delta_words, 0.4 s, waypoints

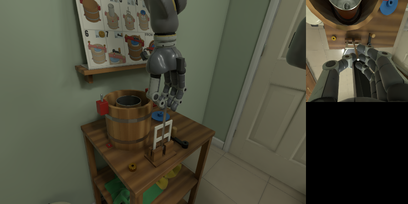R 52 207 446, 10 99 8, 76 -13 64, 5, tips 0 -14 176, 30 8 177, 0 15 179, -30 7 177. Base. Camera 438, 2 42 91, 100 -5 0

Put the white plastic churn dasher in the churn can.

R up 21 close 5t500505498i500500500m500493498r500501501 B501500500
